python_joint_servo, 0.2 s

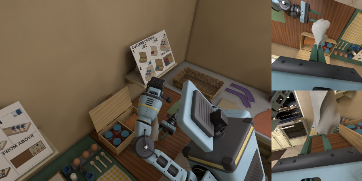R joints 89 39 -73 119 -55 18 121, 421 55 140, 0 100 -4, 100 0 0, 34. L joints 153 20 -75 80 111 -112 -110, 487 85 394, 14 -6 -99, -3 100 -7, 2. Torso joints 336. Base. Camera 82 678 1141, 51 -57 -65, -74 -67 0
right.servo_j([1.546, 0.683, -1.282, 2.071, -0.961, 0.321, 2.107])
right.gripper.move(0.034)
left.servo_j([2.678, 0.355, -1.313, 1.402, 1.939, -1.948, -1.913])
left.gripper.move(0.002)
torso.move(0.336)
base.move(0.000, 0.000, 0.000)

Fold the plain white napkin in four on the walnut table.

right.servo_j([1.568, 0.649, -1.310, 2.055, -0.978, 0.294, 2.121])
right.gripper.move(0.033)
left.gripper.move(0.004)
